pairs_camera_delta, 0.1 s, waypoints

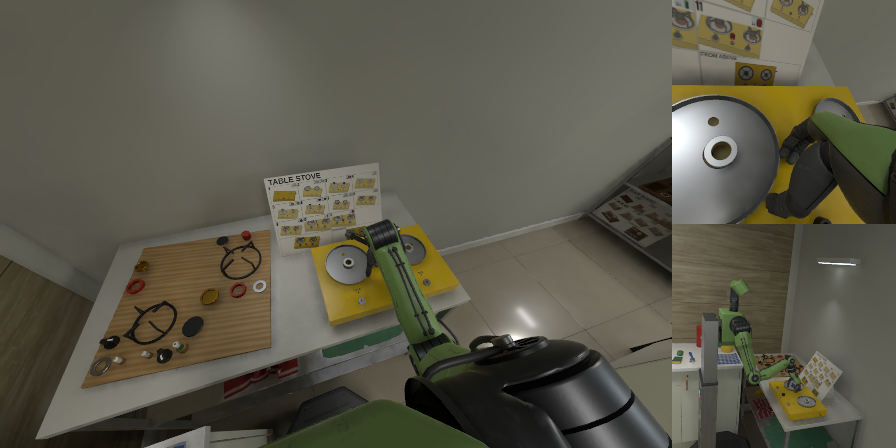R 118 145 740, -15 84 52, 47 -40 79, 46, tips 15 16 124, 23 78 125, 6 77 125, -10 40 66. Base. Head -18 48. Camera 1583, 0 -67 -74

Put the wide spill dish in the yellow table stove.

position x=-10 y=-29 z=+24 rotation rx=+0.4 ry=-0.3 rz=-0.3 grip=-1 thumb thumb_x=+0 thumb_y=+0 thumb_z=+1 index index_x=+1 index_y=+0 index_z=+0 middle middle_x=+0 middle_y=-1 middle_z=+0 ring ring_x=+0 ring_y=+0 ring_z=+0 | base forward=+0 left=+0 turn_left=+0.0 | head pan=+0.2 tilt=+0.0
